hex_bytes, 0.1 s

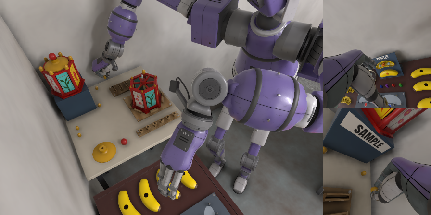R -362 765 920, 0 95 31, -100 0 0, 2, tips 15 34 124, 16 60 126, 7 44 69, -10 40 61. L -8 516 259, 0 100 0, 58 0 82, 96, tips 15 12 123, 21 -106 124, 4 -106 125, -13 -107 122. Base. Camera 1632, -6 75 66, 100 8 0

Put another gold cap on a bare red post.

7F37996ED810802844FFF800800800800800800800800800800800800800800800800800800000800800800800800800800800800800800800800800800
